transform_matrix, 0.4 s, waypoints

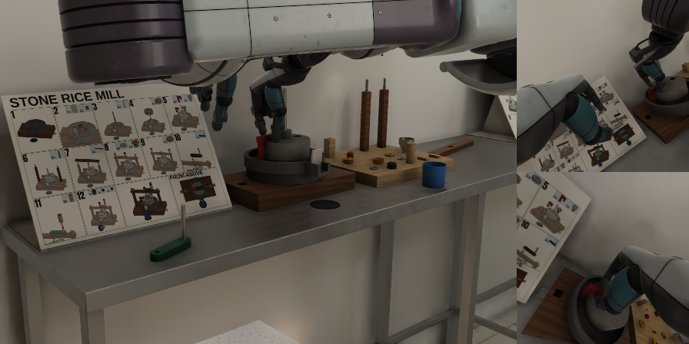R 736 46 155, 10 -9 -99, 99 -10 11, 15, tips 21 33 153, 23 82 155, 9 55 89. L 643 268 230, 39 -17 -91, -89 18 -41, 26, tips 22 -26 153, 22 -91 155, 9 -54 93. Base. Camera -373 957 419, 76 -60 -25, -62 -78 0
right matrix: 0.109 0.989 0.103 0.736 0.991 -0.099 -0.094 0.046 -0.082 0.112 -0.990 0.155; gripper: 0.015; thumb: 0.021 0.033 0.153; index: 0.023 0.082 0.155; middle: 0.009 0.055 0.089
left matrix: -0.233 -0.892 0.387 0.643 -0.969 0.180 -0.169 0.268 0.082 -0.414 -0.906 0.230; gripper: 0.026; thumb: 0.022 -0.026 0.153; index: 0.022 -0.091 0.155; middle: 0.009 -0.054 0.093
base: 0.000 0.000 0.000

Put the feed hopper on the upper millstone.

right matrix: 0.099 0.990 0.101 0.703 0.992 -0.091 -0.083 0.038 -0.073 0.108 -0.991 0.175; gripper: 0.034; thumb: 0.021 0.020 0.153; index: 0.022 0.096 0.155; middle: 0.008 0.055 0.092
left thumb: 0.021 -0.026 0.153; index: 0.022 -0.090 0.155
